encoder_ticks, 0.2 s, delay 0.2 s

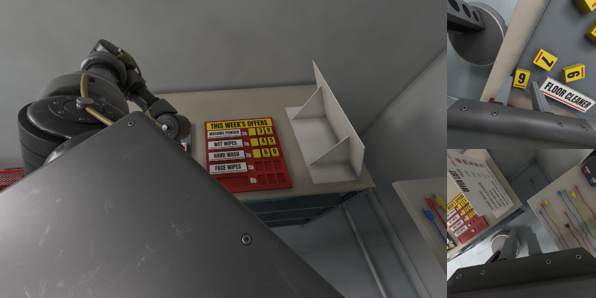R joints -55 147 69 82 -75 26 113, 624 -273 471, 23 19 -96, 47 -88 -6, 20. L joints 55 64 -113 139 -59 -50 128, 190 354 46, 0 0 -100, 44 90 0, 37. Torso joints 838. Base. Head 44 58. Camera 100 49 720, 38 37 -85, 70 -72 0
1421,3717,2831,2978,1194,2345,3338,20,2676,2781,762,3632,1375,1480,3500,37,838,0,0,2048,2550,2704

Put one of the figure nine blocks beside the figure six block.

1421,3717,2830,2978,1194,2345,3338,20,2663,2781,767,3619,1393,1480,3477,37,838,0,0,2048,2548,2704
